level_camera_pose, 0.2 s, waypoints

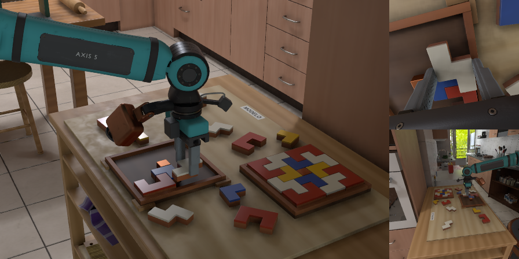R -18 641 1055, 0 100 0, 48 0 -88, 50. Camera 704, 0 47 88, 100 0 0
R495660514500600500548500412050

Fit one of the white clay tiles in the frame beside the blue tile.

R495661514500600500548500412043
